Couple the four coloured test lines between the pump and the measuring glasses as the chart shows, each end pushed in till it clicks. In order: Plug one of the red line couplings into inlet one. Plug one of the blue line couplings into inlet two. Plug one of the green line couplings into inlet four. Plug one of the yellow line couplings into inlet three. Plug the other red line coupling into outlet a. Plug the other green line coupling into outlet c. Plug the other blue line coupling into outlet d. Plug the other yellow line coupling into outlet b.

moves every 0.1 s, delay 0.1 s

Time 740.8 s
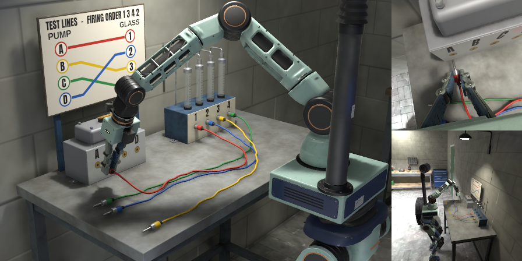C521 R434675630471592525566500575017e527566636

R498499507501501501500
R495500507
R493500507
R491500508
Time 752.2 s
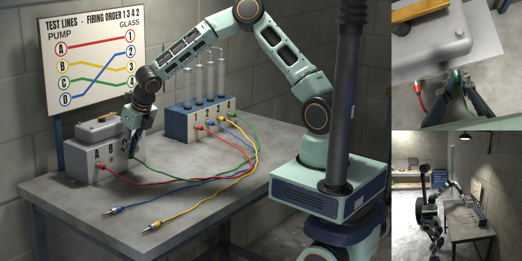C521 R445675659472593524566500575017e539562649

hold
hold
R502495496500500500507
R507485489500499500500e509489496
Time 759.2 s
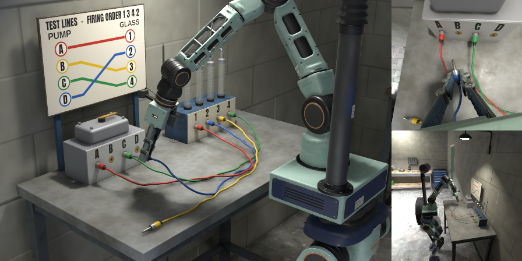C521 R462665631466593512534500594017e554548642

R511509549501518500500e502502506
R502515546501518500500
R494518541500517500500
R488517531500511499500
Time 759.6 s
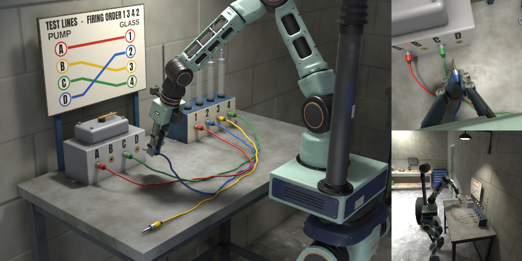C521 R467670654472593522561500579017e556548645

R486514520501504500500
R491508509
hold
hold
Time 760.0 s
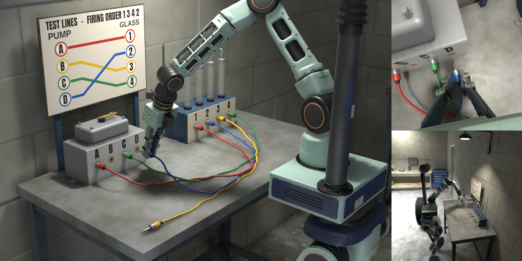C521 R462675662474593524566499575017e549554649

hold
R499500500
hold
hold
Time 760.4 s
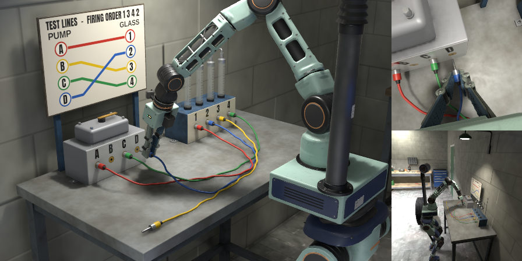C521 R462675662474593524566499575017e549554649

R499500502
R498500505501500501500
R496500507
R494499507
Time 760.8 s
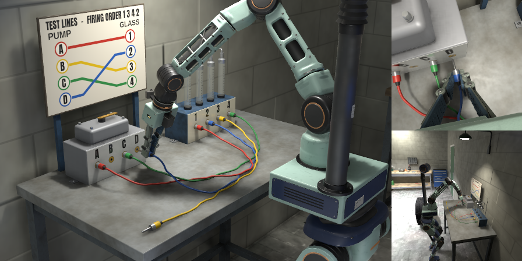C521 R462675663473593525566499575017e549554649

R492500508
R491500509
R489498510
R488497510
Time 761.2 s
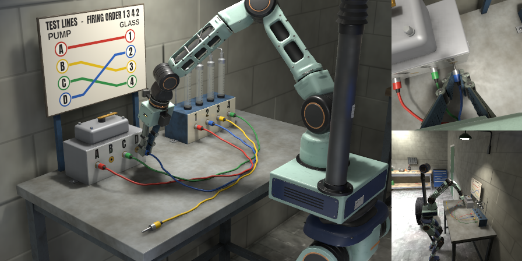C521 R458675666473593525566499575017e548557651

R486497512
R487497511501500502500
R486497512
R488497511
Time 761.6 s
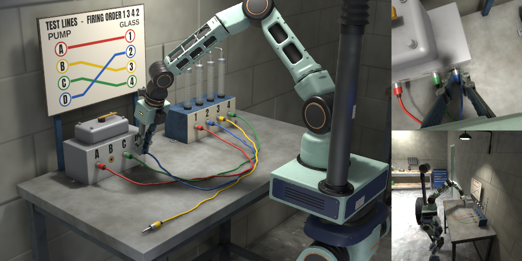C521 R455675669475594524566499575017e546560653

R496498503e501500501
R500499500
R501500499
hold
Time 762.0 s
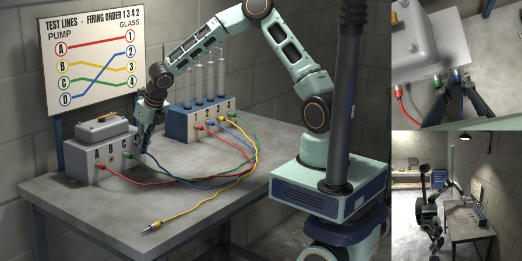C521 R455675670473593525566499575017e546560654

hold
R500499500500500500510
hold
hold
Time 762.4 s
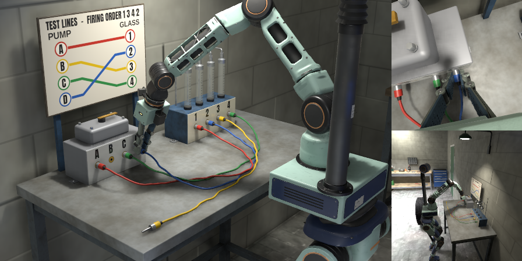C521 R455675670473593525566499575019e546560653

hold
R503496497500500500507
R507487491
R511480482500497500500
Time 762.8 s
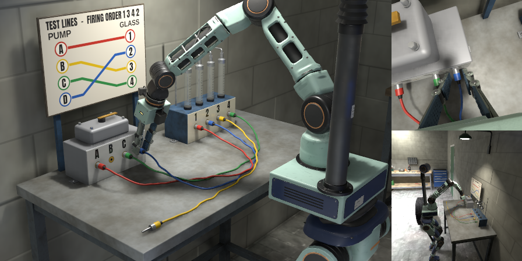C521 R456674668473593525566499575034e547559653

R514477472500491500500
R514481465500485500500
R512488463500483499500
R508496462500482499500e511494498
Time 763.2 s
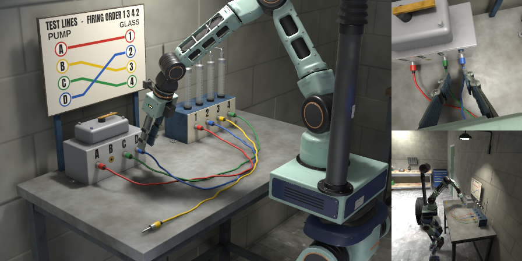C521 R461665656469593520553499585034e555550647

R505500461500481499500
R505501462500481499500
R505501461500481499500
R505501462499481500500
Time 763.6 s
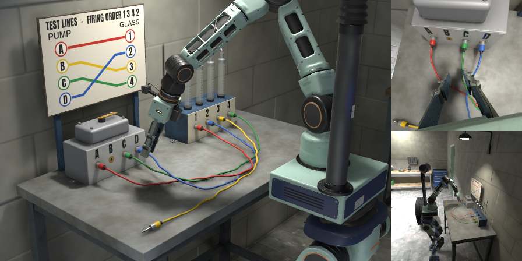C521 R464664639465593512528498596034e558548646

R505501462499481500500
R506501462500481499500
R506502461500481499500
R506502461499481500500e497506509
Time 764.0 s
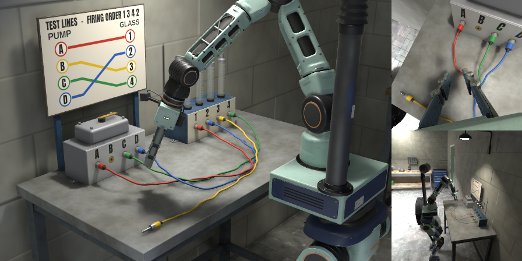C521 R466665622464593502499498600034e559548646

R505501461499481500500
R505501462500481499500
R506501462500481499500
R506501461499481500500
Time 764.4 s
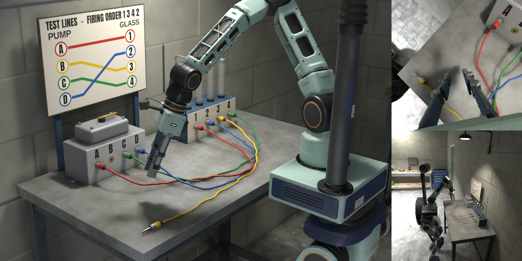C521 R469665605466594491471498596034e556550648

R506501462499481500500
R505503462500481500500
R505505463500481500500e481516506
R506509462499482499500
